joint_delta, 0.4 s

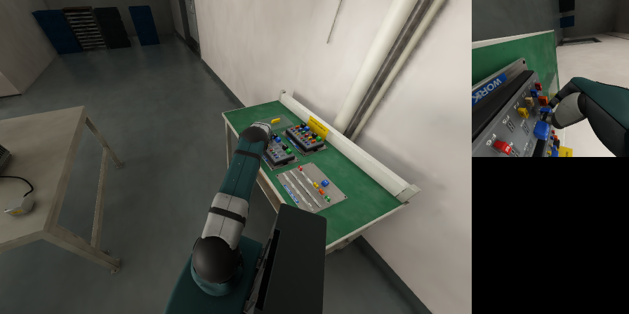R joints 86 68 63 -8 -53, 92 -799 882, -45 -50 -74, 68 -73 8, 0, tips 16 38 124, 16 56 125, 6 45 63. Torso joints 666. Base. Head -68 46. Camera -30 98 1618, 26 -64 -72, -93 -38 0

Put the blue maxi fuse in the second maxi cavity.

R498499502506476501t503518493i503481492m500500500 B500500500 E501500
